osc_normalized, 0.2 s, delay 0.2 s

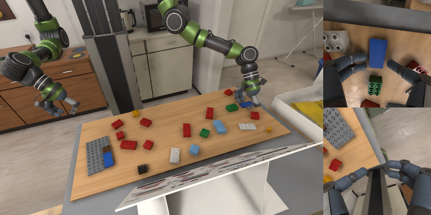R 391 -144 122, 0 0 -100, -19 -98 0, 40, tips 0 -29 130, 12 28 131, -12 28 131. L 384 670 12, 0 0 -100, 99 17 0, 39, tips 0 29 130, 12 -28 131, -12 -28 130. Camera 941 231 547, -76 4 -64, 13 99 -9

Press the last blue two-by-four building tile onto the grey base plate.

[0.000, 0.000, 0.000, 0.000, 0.000, 0.000, 0.36, 0.000, 0.000, 0.000, 0.000, 0.000, 0.000, 0.000, 0.000, 0.000, 0.000, 0.000, 0.000, 0.000, 0.000, 0.000, 0.52, 0.000, -0.022, 0.003, 0.000, 0.030, 0.001, 0.000, 0.032, 0.001]
